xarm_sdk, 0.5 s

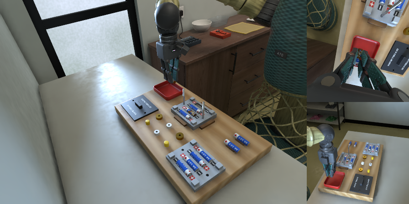R 710 -57 105, 1 0 -100, 98 19 1, 13. Camera 982 591 504, -22 -77 -60, -93 35 -11
arm.set_servo_cartesian([710.3, -57.4, 104.9, 179.6, 0.1, 100.7])
arm.set_gripper_position(96)

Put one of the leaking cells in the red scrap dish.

arm.set_servo_cartesian([711.1, -56.1, 64.1, 179.6, 0.1, 100.7])
arm.set_gripper_position(173)
